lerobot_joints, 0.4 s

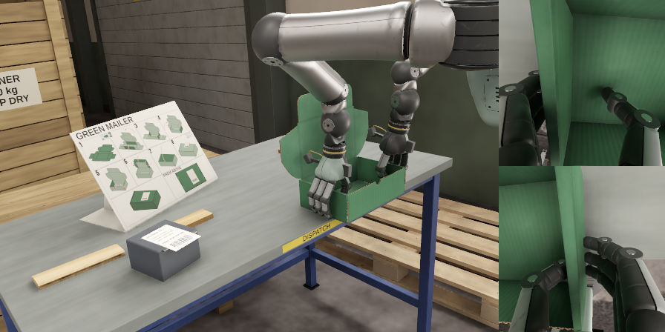R joints 92 31 -119 113 -55 -18 -104, 469 -111 33, 16 10 -98, 3 -99 -10, 4, tips 0 -12 143, 23 10 145, 0 9 144, -23 9 145. L joints 93 24 -122 105 -59 -8 -102, 477 120 21, 6 1 -100, -1 -100 -2, 56, tips 0 36 145, 23 -37 146, 0 -38 147, -23 -37 146. Torso joints 761. Base. Camera -277 969 541, 75 -58 -33, -63 -77 -8
{"right_j1.pos": 91.6, "right_j2.pos": 31.1, "right_j3.pos": -119.0, "right_j4.pos": 113.0, "right_j5.pos": -55.2, "right_j6.pos": -17.6, "right_j7.pos": -103.9, "right_grip.pos": 3, "right_thumb_x.pos": 0.0, "right_thumb_y.pos": -12.2, "right_thumb_z.pos": 142.9, "right_index_x.pos": 23.0, "right_index_y.pos": 9.6, "right_index_z.pos": 144.6, "right_middle_x.pos": 0.0, "right_middle_y.pos": 9.4, "right_middle_z.pos": 144.4, "right_ring_x.pos": -23.0, "right_ring_y.pos": 9.2, "right_ring_z.pos": 144.8, "left_j1.pos": 93.2, "left_j2.pos": 23.7, "left_j3.pos": -122.2, "left_j4.pos": 104.6, "left_j5.pos": -59.3, "left_j6.pos": -8.5, "left_j7.pos": -101.6, "left_grip.pos": 45, "left_thumb_x.pos": 0.0, "left_thumb_y.pos": 36.3, "left_thumb_z.pos": 144.7, "left_index_x.pos": 23.0, "left_index_y.pos": -37.4, "left_index_z.pos": 146.3, "left_middle_x.pos": 0.0, "left_middle_y.pos": -37.8, "left_middle_z.pos": 146.5, "left_ring_x.pos": -23.0, "left_ring_y.pos": -37.4, "left_ring_z.pos": 146.3, "t1.pos": 761.0, "forward.pos": 0.0, "left.pos": 0.0, "turn_left.pos": 0.0}

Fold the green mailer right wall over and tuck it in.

{"right_j1.pos": 89.9, "right_j2.pos": 40.1, "right_j3.pos": -118.6, "right_j4.pos": 114.7, "right_j5.pos": -45.8, "right_j6.pos": -15.1, "right_j7.pos": -114.3, "right_grip.pos": 0, "right_thumb_x.pos": 0.0, "right_thumb_y.pos": 10.1, "right_thumb_z.pos": 130.4, "right_index_x.pos": 23.0, "right_index_y.pos": -1.9, "right_index_z.pos": 139.5, "right_middle_x.pos": 0.0, "right_middle_y.pos": -2.2, "right_middle_z.pos": 139.3, "right_ring_x.pos": -23.0, "right_ring_y.pos": -2.8, "right_ring_z.pos": 139.5, "left_j1.pos": 92.7, "left_j2.pos": 22.6, "left_j3.pos": -122.7, "left_j4.pos": 103.8, "left_j5.pos": -59.9, "left_j6.pos": -8.8, "left_j7.pos": -101.2, "left_grip.pos": 50, "left_thumb_x.pos": 0.0, "left_thumb_y.pos": 42.6, "left_thumb_z.pos": 145.6, "left_index_x.pos": 23.0, "left_index_y.pos": -37.7, "left_index_z.pos": 146.4, "left_middle_x.pos": 0.0, "left_middle_y.pos": -37.9, "left_middle_z.pos": 146.6, "left_ring_x.pos": -23.0, "left_ring_y.pos": -37.7, "left_ring_z.pos": 146.4, "t1.pos": 760.6, "forward.pos": 0.1, "left.pos": 0.0, "turn_left.pos": 0.0}
